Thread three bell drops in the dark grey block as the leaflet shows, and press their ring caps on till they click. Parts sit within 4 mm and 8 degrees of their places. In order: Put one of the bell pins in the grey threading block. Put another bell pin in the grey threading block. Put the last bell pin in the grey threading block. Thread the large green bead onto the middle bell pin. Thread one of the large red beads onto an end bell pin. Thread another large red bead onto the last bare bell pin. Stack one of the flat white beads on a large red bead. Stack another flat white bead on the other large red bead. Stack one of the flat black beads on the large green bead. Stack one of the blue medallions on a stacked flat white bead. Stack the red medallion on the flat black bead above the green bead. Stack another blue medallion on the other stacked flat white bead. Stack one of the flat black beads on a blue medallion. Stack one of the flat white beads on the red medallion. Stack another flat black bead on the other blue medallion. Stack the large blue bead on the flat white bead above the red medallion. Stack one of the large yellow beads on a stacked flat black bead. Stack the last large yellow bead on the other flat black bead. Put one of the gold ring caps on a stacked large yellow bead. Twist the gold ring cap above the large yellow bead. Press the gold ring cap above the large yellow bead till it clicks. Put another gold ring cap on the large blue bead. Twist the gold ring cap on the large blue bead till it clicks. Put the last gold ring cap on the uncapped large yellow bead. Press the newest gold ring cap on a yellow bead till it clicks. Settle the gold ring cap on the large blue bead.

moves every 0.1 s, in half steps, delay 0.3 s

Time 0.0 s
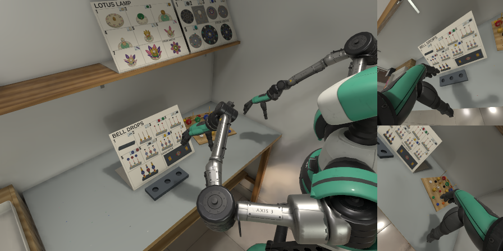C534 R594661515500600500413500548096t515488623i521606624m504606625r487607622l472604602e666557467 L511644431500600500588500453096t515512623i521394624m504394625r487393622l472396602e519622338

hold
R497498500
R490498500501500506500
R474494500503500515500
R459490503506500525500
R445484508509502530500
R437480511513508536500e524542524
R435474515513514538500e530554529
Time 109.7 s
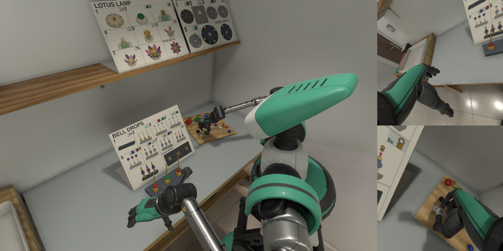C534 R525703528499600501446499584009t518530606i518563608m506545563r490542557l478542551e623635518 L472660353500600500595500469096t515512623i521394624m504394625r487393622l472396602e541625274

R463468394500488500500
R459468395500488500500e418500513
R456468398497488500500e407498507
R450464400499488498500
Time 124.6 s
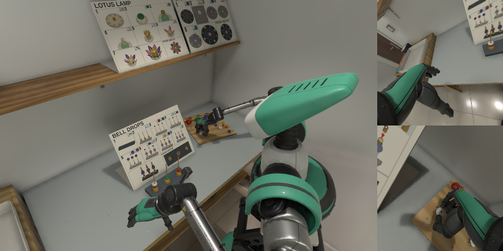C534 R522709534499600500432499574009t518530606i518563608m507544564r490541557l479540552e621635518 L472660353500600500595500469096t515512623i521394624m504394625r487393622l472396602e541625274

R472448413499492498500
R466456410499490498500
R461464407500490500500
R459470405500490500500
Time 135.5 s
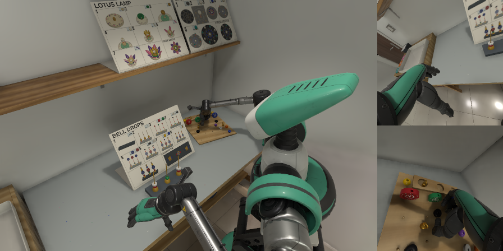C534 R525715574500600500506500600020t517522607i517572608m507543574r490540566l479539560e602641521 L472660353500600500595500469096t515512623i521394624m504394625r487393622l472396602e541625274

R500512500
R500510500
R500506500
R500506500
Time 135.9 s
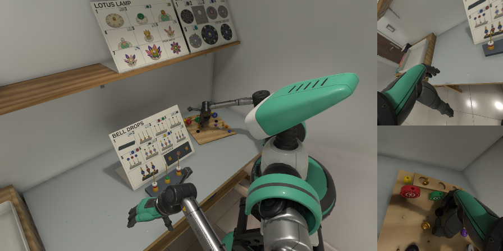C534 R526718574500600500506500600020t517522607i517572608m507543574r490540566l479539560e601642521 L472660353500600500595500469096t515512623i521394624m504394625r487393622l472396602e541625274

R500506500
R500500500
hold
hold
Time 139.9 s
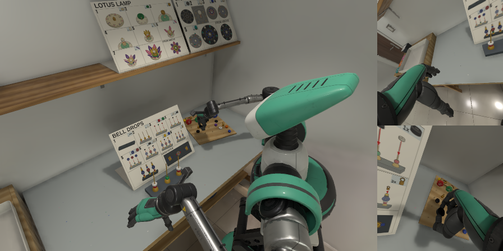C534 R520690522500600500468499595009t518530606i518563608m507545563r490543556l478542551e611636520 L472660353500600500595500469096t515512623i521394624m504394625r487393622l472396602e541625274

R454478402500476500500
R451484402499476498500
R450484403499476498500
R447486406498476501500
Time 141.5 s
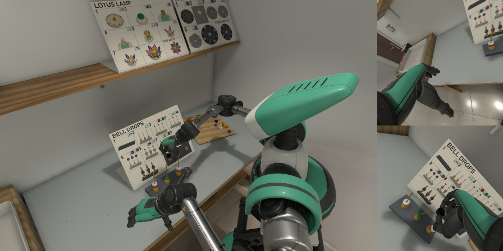C534 R478678445500600501416500554009t518530606i518563608m507545563r490543556l478542551e549638501 L472660353500600500595500469096t515512623i521394624m504394625r487393622l472396602e541625274

hold
Rt500504498
hold
hold
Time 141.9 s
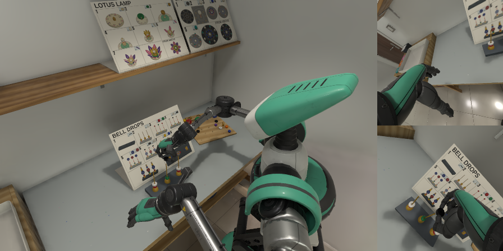C534 R476678442500600500415500552010t518529607i518563608m507545563r490543556l478542551e547638499 L472660353500600500595500469096t515512623i521394624m504394625r487393622l472396602e541625274

hold
R500504500
R500510500
R499512498
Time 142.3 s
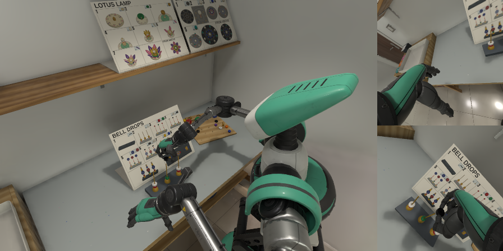C534 R476678442500600500415500552010t518529607i519563608m507545563r490543556l478542551e547638499 L472660353500600500595500469096t515512623i521394624m504394625r487393622l472396602e541625274

R499512498
R499510498
R500510500
R498510501
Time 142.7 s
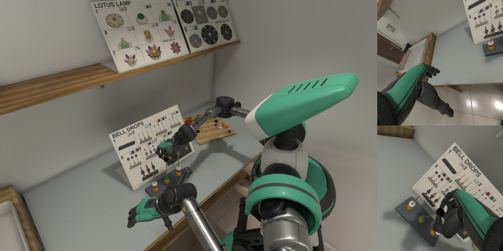C534 R476680442500600500415500552010t518529607i519563608m507545563r490543556l478542551e547639499 L472660353500600500595500469096t515512623i521394624m504394625r487393622l472396602e541625274

R498512501
R498512501
R500510503
R500510506
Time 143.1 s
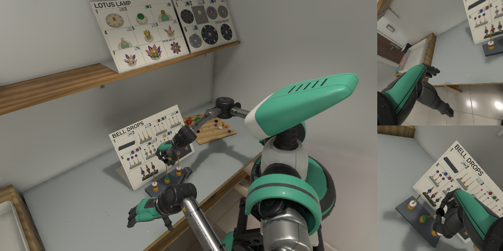C534 R475682442500600500415500552010t518529607i519563608m507545563r490543556l478542551e547640499 L472660353500600500595500469096t515512623i521394624m504394625r487393622l472396602e541625274

R500510506
R498510504
R498510501
R500508500
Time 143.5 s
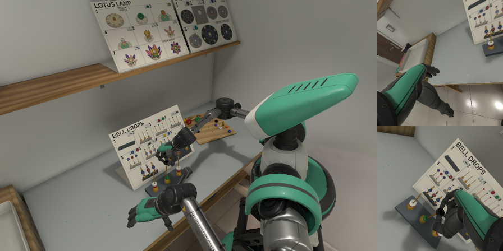C534 R475685442500600500415500552010t518529607i519563608m507545563r490543556l478542551e547641499 L472660353500600500595500469096t515512623i521394624m504394625r487393622l472396602e541625274

hold
hold
hold
R500520500
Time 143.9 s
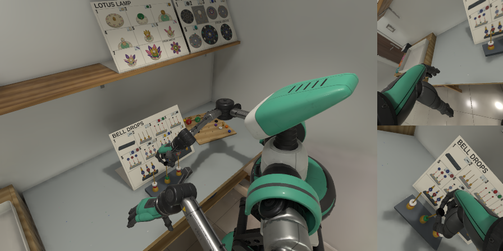C534 R475687443500600500415500552010t518529607i519563608m507545563r490543556l478542551e547643499 L472660353500600500595500469096t515512623i521394624m504394625r487393622l472396602e541625274

R500542500
R500562500e504520499
R500568500
R500558500
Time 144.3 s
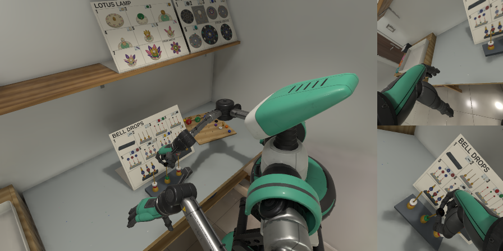C534 R475690443500600500415500552010t518529607i519563608m507545563r490543556l478542551e548643499 L472660353500600500595500469096t515512623i521394624m504394625r487393622l472396602e541625274

R502542499
R500520500
hold
hold
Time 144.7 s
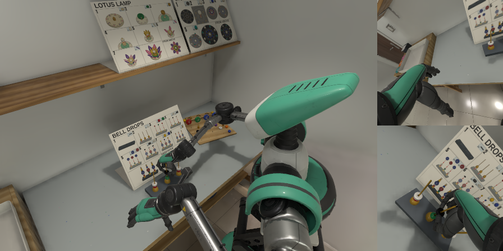C534 R475702443500600500415500552010t518529607i519563608m507545563r490543556l478542551e548648498 L472660353500600500595500469096t515512623i521394624m504394625r487393622l472396602e541624274

hold
Rt500502499i500496498
Rt500499500i500499500
Ri500501500
Rt499498500i500502500
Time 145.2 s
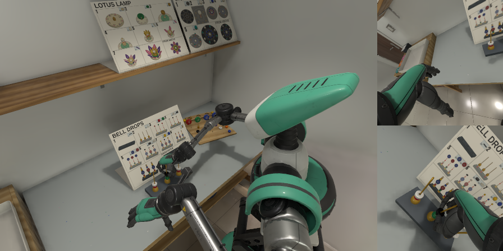C534 R475704443500600500415500552010t518529607i519563608m507545563r490543556l478542551e548649498 L472660353500600500595500469096t515512623i521394624m504394625r487393622l472396602e541624274

Rt500498500i500503500
Rt500497501i500503500
Rt499494500i499507500m500499504r500498504l500499503
Rt499495499i499506499m500499506
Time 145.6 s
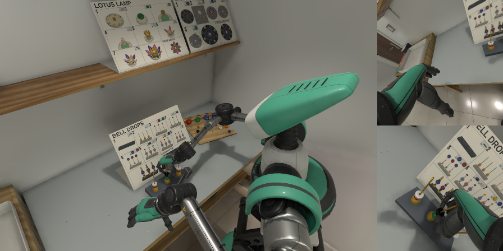C534 R475704443500600500415500552012t518528607i518564609m507545563r490543556l478542551e548649498 L472660353500600500595500469096t515512623i521394624m504394625r487393622l472396602e541624274

R500500500500498500500t499498499i499504499m500500506r500498507l501498506
Rm500500506l501499503
R502490499m500500505r500500503l500500503
R502472499m500499504r500500502l500500502
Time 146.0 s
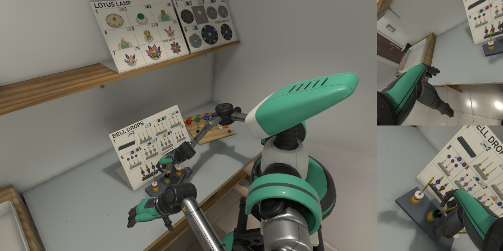C534 R475704443500600500415500552020t517522607i517571608m507544566r490541558l478541553e548649498 L472660353500600500595500469096t515512623i521394624m504394625r487393622l472396602e541624274

R500444500m500500503r500500502
R501418502r500500502e495462504
R502408499r500500502l501500501e494458502
R502410499e493460501
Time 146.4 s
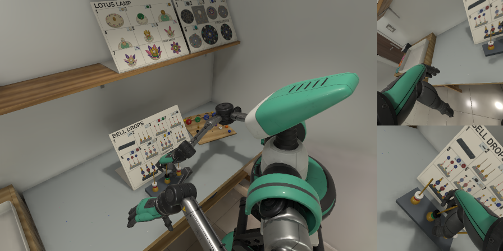C534 R475702443500600500414500552020t517522607i517572608m507544573r490541563l478540557e548648499 L472660353500600500595500469096t515512623i521394624m504394625r487393622l472396602e541624274

R502428499500500500500e494468500
R500448500l500499501
R500470500
hold
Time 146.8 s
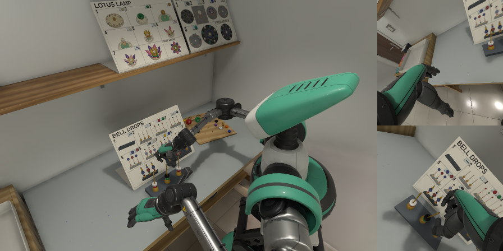C534 R475684443500600500414500552020t517522607i517572608m507544574r490541566l479540559e548641499 L472660353500600500595500469096t515512623i521394624m504394625r487393622l472396602e541625274

hold
hold
Rt500499501i500501502
Rt501495508i500508510m499500511
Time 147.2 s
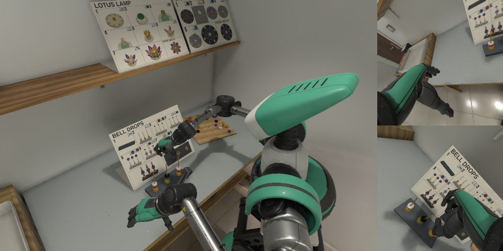C534 R475677443500600500414500552020t517522607i517572608m507544574r490541566l478539560e547638499 L472660353500600500595500469096t515512623i521394624m504394625r487393622l472396602e541625274

Rt502483516i501521517m498514535
Rt500473516i504527514m499537547
Rt499472508i506523506m501558537
Rt497483500i506512500m501543516
R500498500t498492498i503505499m501526502
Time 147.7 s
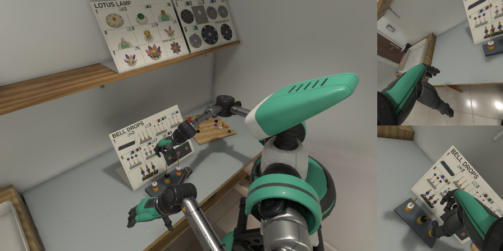C534 R475677443500600500414500552041t518512619i517588623m505548599r490541566l478539560e547638499 L472660353500600500595500469096t515512623i521394624m504394625r487393622l472396602e541625274

Rm500512499
hold
hold
hold
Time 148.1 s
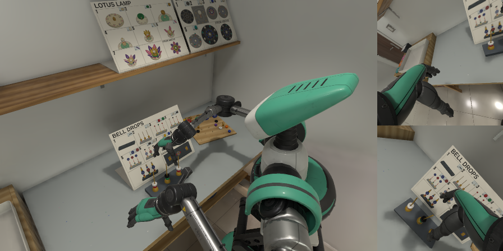C534 R475677443500600500414500552096t516489623i523606624m506601625r490541566l478539560e547638499 L472660353500600500595500469096t515512623i521394624m504394625r487393622l472396602e541625274

R512498519500502500500t500510501i500495501m500493500
R526496541500506500500t500516501i500489501m500487500
R541494568500508500500t500515501i500488501m500487501
R552492587500510500500t500512500i500488500m500487500
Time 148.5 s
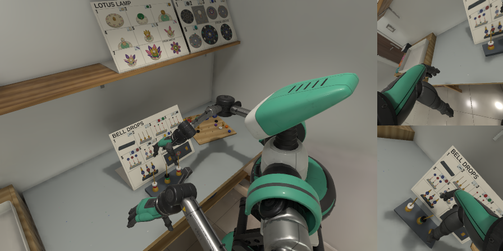C534 R475677443500600500414500552096t515488623i523606624m506606625r490541566l478539560e547638499 L472660353500600500595500469096t515512623i521394624m504394625r487393622l472396602e541625274

R559492597500512500500t500513500i500489500m500488500e588494558
R559494600500512500500t500514500i500489500m500488500e594490553
R557494599502512499500t500513500i500489500m500488500
R556496600500512497500t500510500i500489500m500488500
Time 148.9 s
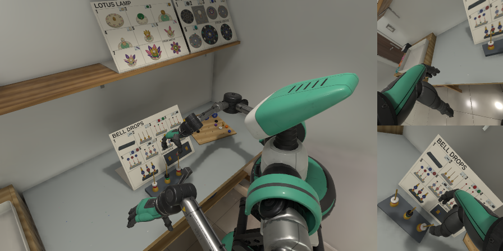C534 R484676458499600500418499557069t515506624i523590626m506590625r490541566l478539560e558638508 L472660353500600500595500469096t515512623i521394624m504394625r487393622l472396602e541625274

R554496601499512498500t500509500i500488500m500488500
R553498603500514500500t500498500i500498500m500499500
R553500603502514499500t500504499i500497499m500498499r500500499l501500499
R553502603502512499500t500501500i500497500m500497500r500499500l501500500
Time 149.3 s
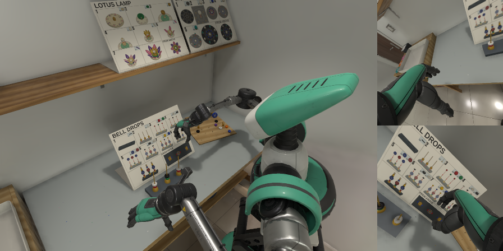C534 R496675479500600500423500564039t515521624i523576626m506574625r490541566l478539560e578637518 L472660353500600500595500469096t515512623i521394624m504394625r487393622l472396602e542625274

R551502604500512500500t500504500i500495500
R550504605500512500500i500496500r500500501
R547508605502512499500t500503500i500499500
R544510605502512499500t500507499i500497500m500497499r500501498l500500498
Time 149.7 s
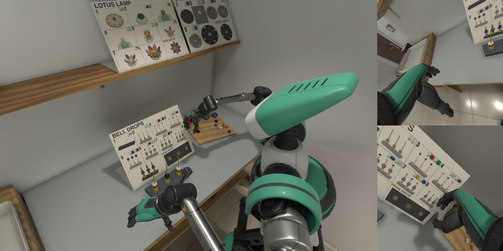C534 R506675501500600500429500571031t515524624i523571625m506570625r490540566l479539559e599636521 L472660353500600500595500469096t515512623i521394624m504394625r487393622l472396602e542625274

R543512606500512500500t500501500i500499500m500499500r500500499l500501500
R541514608500514500500t500499500l500500501
R538520607500514500500r500500501l500500501
R534524609501512502500
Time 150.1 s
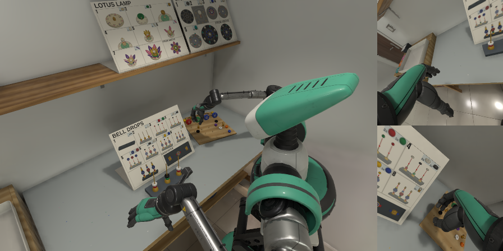C534 R516677523500600500436500577023t515529624i523568625m506567625r490540565l479539559e615634520 L472660353500600500595500469096t515512623i521394624m504394625r487393622l472396602e542625274

R531528608503512500500
R528528608502512499500
R526530608500512500500
R524532606501512502500
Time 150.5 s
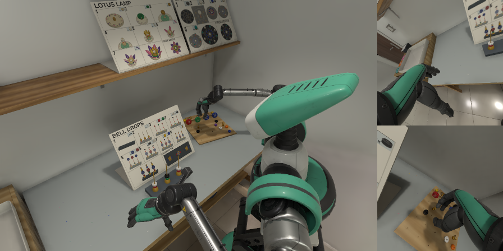C534 R523681546500600499443500582025t515527624i523567625m506567625r490540566l479539560e623632518 L472660353500600500595500469096t515512623i521394624m504394625r487393622l472396602e542625274

R524536606503512500500
R524536604503512500500
R521542593501510502500
R516546579501508502500
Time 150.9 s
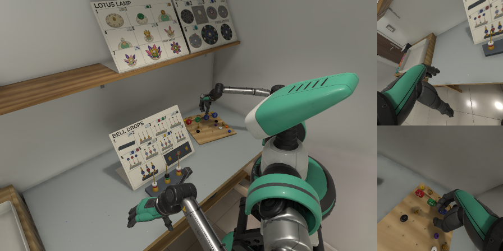C534 R529688569500600499450500587025t515527624i523567625m506567625r490540566l479539560e622632518 L472660353500600500595500469096t515512623i521394624m504394625r487393622l472396602e541625274

R509542550
R504534523502504499500
R501520504
hold
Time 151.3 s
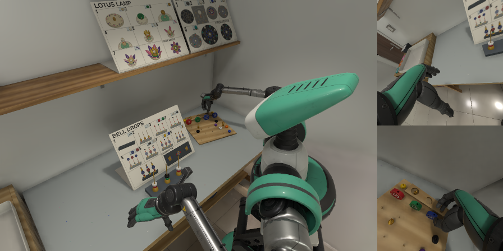C534 R533697588500600499456500590025t515527624i523567625m506567625r490540566l479539560e616635520 L472660353500600500595500469096t515512623i521394624m504394625r487393622l472396602e542625274

hold
hold
hold
R498512501
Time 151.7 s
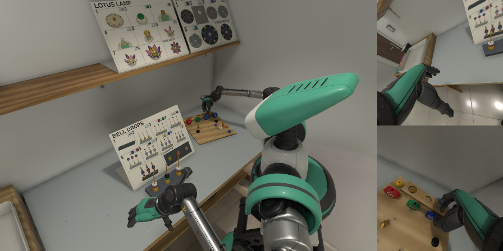C534 R533700589500600500457500590025t515527624i523567625m506567625r490540566l479539560e614636520 L472660353500600500595500469096t515512623i521394624m504394625r487393622l472396602e541625274

R500524500500498500500
R499532498
R499532498
R500528500
R501524502500498500500
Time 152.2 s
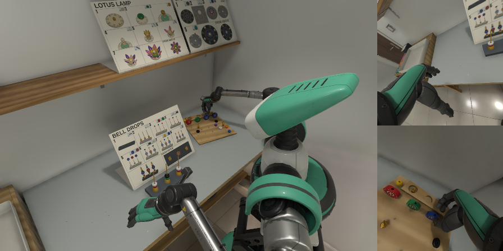C534 R533703589500600500457500590025t515527624i523567625m506567625r490540566l479539560e613637520 L472660353500600500595500469096t515512623i521394624m504394625r487393622l472396602e541625274

R502514499
hold
hold
hold
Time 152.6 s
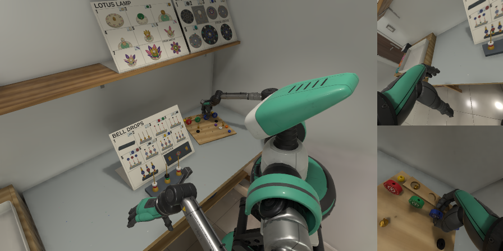C534 R533709589500600500456500590025t515527624i523567625m506567625r490540566l479539560e612638520 L472660353500600500595500469096t515512623i521394624m504394625r487393622l472396602e541625274

hold
Rt500502500i500498500m500497500
Rt500504500i500495500m500495500
Rt500504500
R500500500t500504500i500495500m500495500
Rt500504500i500495500m500495500
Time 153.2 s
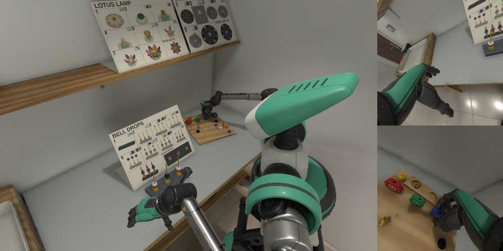C534 R533709589500600500456500590023t515528624i523566625m506566625r490540566l479539560e612638520 L472660353500600500595500469096t515512623i521394624m504394625r487393622l472396602e541625274

Ri500495500m500495500
Rt499504500i500495500m501495500
Rt499504500i500495500m501497500
Rt500502499i500498499m500498499
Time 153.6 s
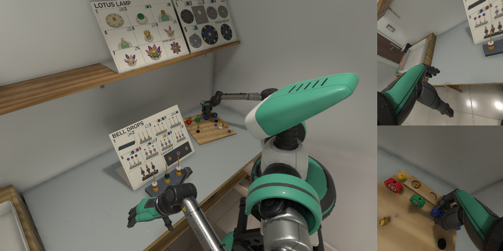C534 R533709589500600500456500590012t516533624i523560625m506559626r490540566l479539560e612638520 L472660353500600500595500469096t515512623i521394624m504394625r487393622l472396602e541625274

Rt501506498i499497499m499496498r500500499l500500499
Rt502510497i499496498m499494497r500500497l501500497
Rt502511497i499495498
Rt501511497i499493498m500493497r500500497
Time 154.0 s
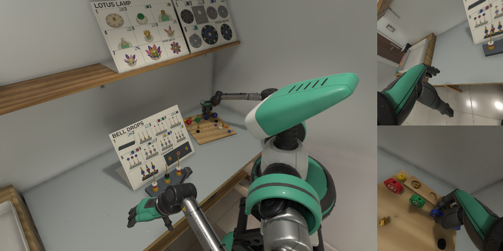C534 R533709589500600500456500590009t515533624i524558626m507558626r490540566l479539560e612638520 L472660353500600500595500469096t515512623i521394624m504394625r487393622l472396602e541625274

Rr500500497l501500497
hold
Rr500500497
Rr500501497l500500498
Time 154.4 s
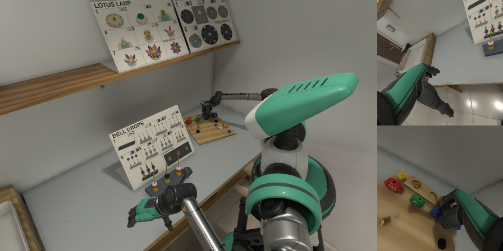C534 R533710589500600500456500590007t516535624i524558626m506557626r490540563l479539557e612638520 L472660353500600500595500469096t515512623i521394624m504394625r487393622l472396602e541625274

R500496500
R500478500
R500458497r500501498l500501498
R498446489
R495442476
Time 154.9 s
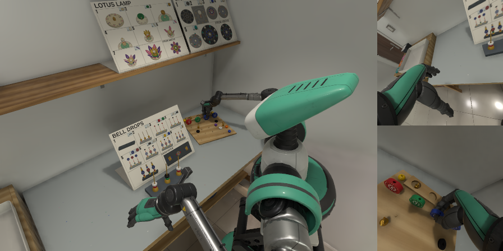C534 R533709589500600500456500590007t516535624i524557626m507557626r490541559l479539553e612638520 L472660353500600500595500469096t515512623i521394624m504394625r487393622l472396602e541625274

R485444447500498500500r499501499l500501499
R478448421500496500500
R472456405498494501500
R470460399498494501500
